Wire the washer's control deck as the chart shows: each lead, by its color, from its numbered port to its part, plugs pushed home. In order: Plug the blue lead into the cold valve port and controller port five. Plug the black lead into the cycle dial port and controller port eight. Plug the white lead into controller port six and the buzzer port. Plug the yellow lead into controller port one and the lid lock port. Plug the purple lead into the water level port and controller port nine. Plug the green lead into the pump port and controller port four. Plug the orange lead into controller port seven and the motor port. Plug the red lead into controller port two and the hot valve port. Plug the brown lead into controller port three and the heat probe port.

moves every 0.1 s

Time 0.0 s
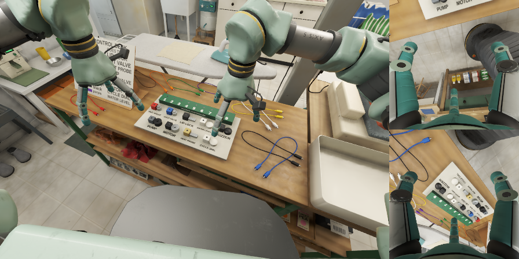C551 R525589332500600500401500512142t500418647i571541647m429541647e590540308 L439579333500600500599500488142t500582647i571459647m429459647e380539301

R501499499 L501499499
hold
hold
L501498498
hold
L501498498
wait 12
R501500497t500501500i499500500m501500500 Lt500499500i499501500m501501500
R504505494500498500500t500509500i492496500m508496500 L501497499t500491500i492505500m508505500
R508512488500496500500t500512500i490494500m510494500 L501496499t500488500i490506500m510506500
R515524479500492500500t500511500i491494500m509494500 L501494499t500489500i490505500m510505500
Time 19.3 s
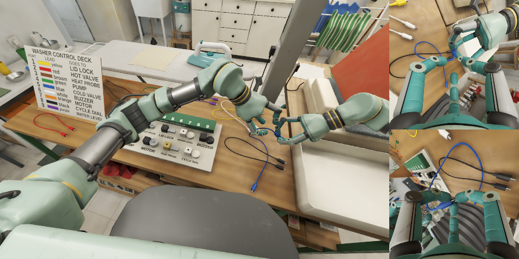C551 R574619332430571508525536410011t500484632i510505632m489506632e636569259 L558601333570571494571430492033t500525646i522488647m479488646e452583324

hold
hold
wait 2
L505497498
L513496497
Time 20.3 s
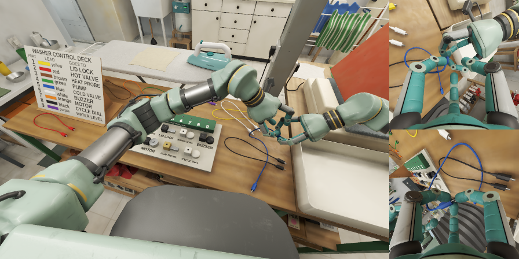C551 R574619332430571508525536410011t500484632i510505632m489506632e635569259 L568602332570571494570429491033t500525646i522488647m479488646e460582323

L505522499t500495498i493504497m505503498
L497522500t500498500i498501500m502501500
L495521500t500495499i494504498m506503498
L498517499t500499501i500500501m500500501
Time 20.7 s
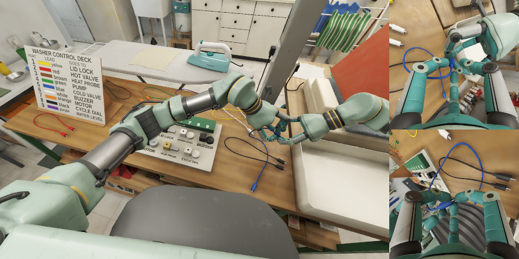C551 R574619332430571508525536410011t500484632i510505632m489506632e636569259 L569610332571571494570429491022t500519646i516491645m484490645e461587321

L503513498t500497501i498501501m502501501
Ri498499499 L506508498t500497501i498501501m501501501
L505504498t500496500m503502500
Lt500495500i496502500m504502500
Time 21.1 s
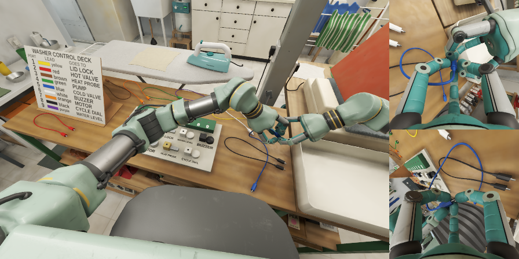C551 R574619332430571508525536410011t500484632i510505632m489506632e635569259 L570613332571571494570429491017t500516647i514492646m485491646e462589320

L499499499500499500500t500495500i496502500m503502500
Lt500495500i496502500m503502500
L499499499t500501500i500501500m504502500
Li500500499m504502500
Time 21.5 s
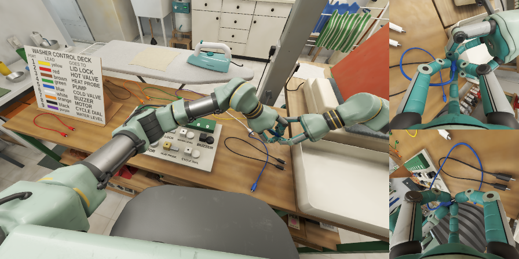C551 R574619332430571508525536410011t500484632i510505632m489506632e636569259 L570613332571571495570429492012t500514647i513492647m489493647e462589320

Lt500501499m504503500
Lt500492497i492505496m505504497
Lt500483492i480512488m517511488
Lt500475485i471517478m527516477
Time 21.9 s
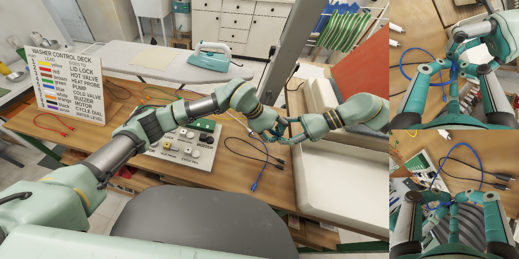C551 R574619332430571508525536410011t500484632i510505632m489506632e635569259 L571613332571571495570429492008t500512646i511493646m491494646e462589320

Lt500474483i469518475m529517475
Lm528517476
Lt500475484
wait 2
Rt500503499i499500500m503497498
Rt500499500i499500500m501500500
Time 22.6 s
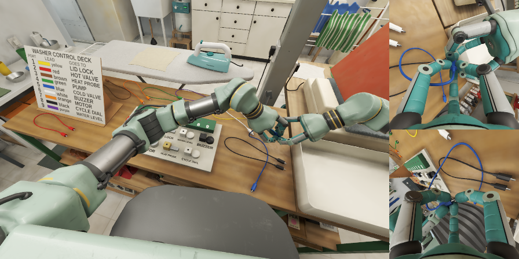C551 R574619332430571508525536410011t500484632i510505632m489506632e635569259 L571613332571571495570429492007t500512646i510493646m492494645e462589320

Rt500499500i501501500m499501500
Rt500497500i503501500m498501500
Rt500496499i504502499m497501499
Rt500492501i509505500m492504500
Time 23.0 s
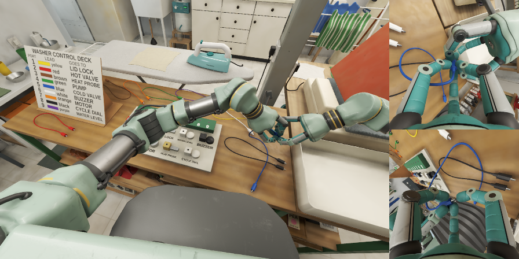C551 R574619332430571508525536410018t500480632i514507632m486508632e635569259 L571613332571571495570429492007t500512646i510493646m492494645e462589320

Rt500494500i509506500m492505500
Ri507505501
Li471520475
hold
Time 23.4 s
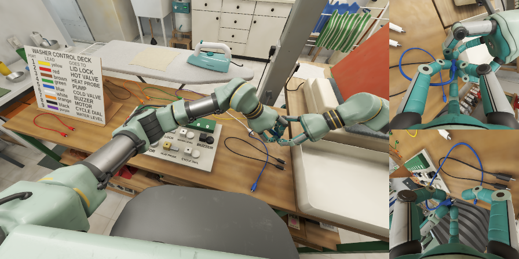C551 R574619332430571508525536410034t500475632i522512632m479513632e635569259 L571613332571571495570429492007t500512646i511493646m492494645e462589320

hold
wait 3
R501498499 L499497499
R505498498 L499495499500500499500
R514497497 L502486498500500497500
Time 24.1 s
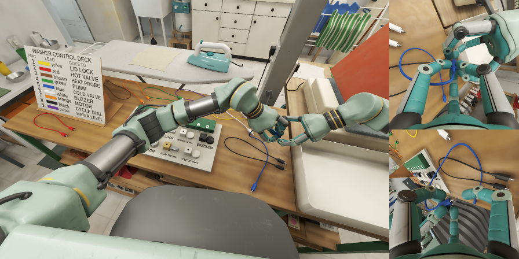C551 R575619331430571508525536410034t500475632i522512632m479513632e636569259 L571613332571570495570429492007t500512646i511493646m492494645e462589320

R524495496 L505474498499501495500m527516477
R537491495500500499500 L509457497499501492500e509491502
R549486493500500497500 L513443496498501490500
R558481492499500491500 L516433494498501488500
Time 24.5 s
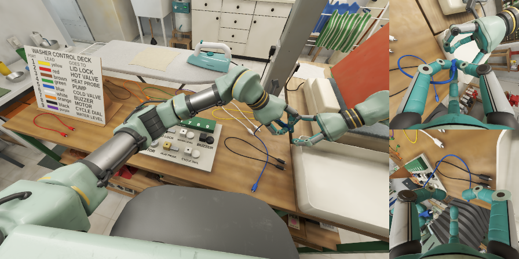C551 R588617330431572508526535410034t500475632i522512632m479513632e637567256 L574599331577564493563423493007t500512646i511493646m492494645e464586321

R563476491498500483500 L517428494498501487500
R563473491497500473500 L515427495498501487500
R560472491496500466500 L511428495498501488500
R551475492495500465500 L506430495498501489500e513477503
